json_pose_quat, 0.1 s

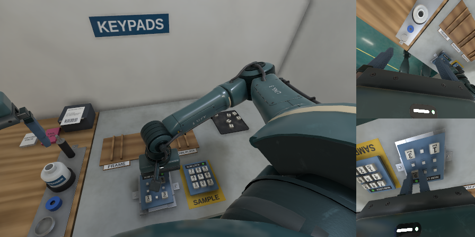R 326 -170 46, 1 -1 -100, 43 90 0, 17. L 450 95 274, 0 0 -100, 0 -100 0, 110. Base. Head -39 42. Camera 92 -52 541, 58 -46 -67, -62 -78 0
{"right": {"position": [0.326, -0.170, 0.046], "rotation": [0.005, 0.221, 0.975, -0.001], "gripper": 0.017}, "left": {"position": [0.450, 0.095, 0.274], "rotation": [0.000, 1.000, 0.000, 0.001], "gripper": 0.110}, "base": [0.000, 0.000, 0.000], "head": [-0.674, 0.734]}

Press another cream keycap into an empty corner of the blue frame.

{"right": {"position": [0.326, -0.170, 0.042], "rotation": [0.003, 0.222, 0.975, -0.001], "gripper": 0.009}, "left": {"position": [0.452, 0.095, 0.273], "rotation": [0.000, 1.000, 0.000, 0.000]}}
